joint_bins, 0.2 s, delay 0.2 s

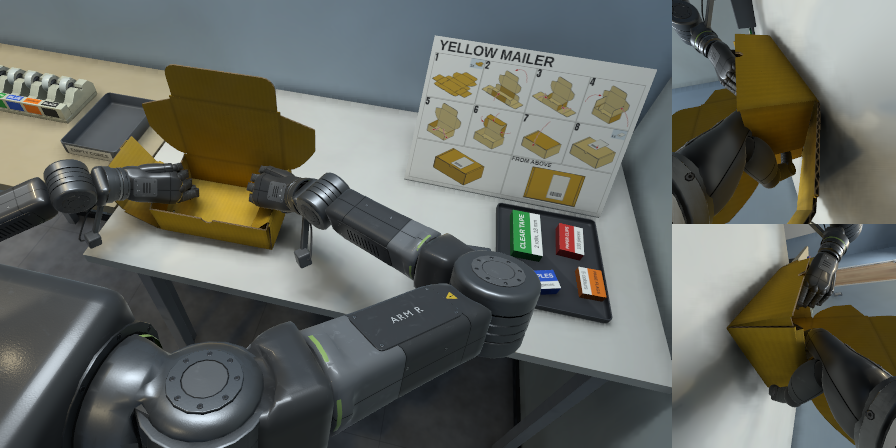R joints 76 50 -93 105 64 -20 -42, 531 -103 38, 66 10 -74, -5 100 8, 50, tips 15 16 124, 21 85 125, 4 78 125, -12 78 121, -28 81 109. L joints 33 41 -46 113 35 -38 -52, 525 104 33, 83 2 -56, -3 100 -1, 7, tips 17 -30 107, 19 -58 108, 6 -46 62, -10 -42 57, -22 -41 53. Torso joints 254. Base. Camera -53 -335 712, 63 12 -77, 22 -97 3

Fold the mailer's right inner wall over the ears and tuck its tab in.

128 128 128 128 128 128 128 131 128 128 128 128 128 128 128 128 128 128 128 128 128 128 128 128 128 128 128 128 128 128 36 128 129 127 128 128 128 128 128 129 128 128 128 128 129 129 128 128 128 128
